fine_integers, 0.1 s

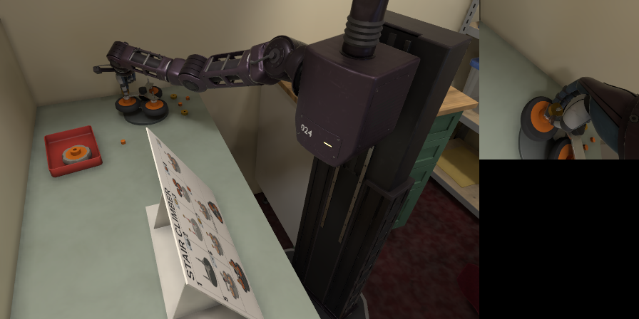R 269 -756 106, 1 0 -100, -36 -93 0, 19, tips 11 23 104, 20 55 105, 4 55 104, -8 33 50, -18 33 45. Base. Camera 629 372 746, -47 -60 -65, -80 61 2
26875,-75620,10577,-30872,5706,-85,1868,1075,2337,10395,1968,5469,10541,427,5460,10424,-794,3350,5010,-1768,3304,4511,0,0,0

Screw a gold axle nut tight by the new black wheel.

27036,-75603,10659,-30836,5839,-72,1951,1175,2237,10395,1968,5669,10541,427,5660,10424,-807,3370,5048,-1741,3299,4561,0,-4,-2
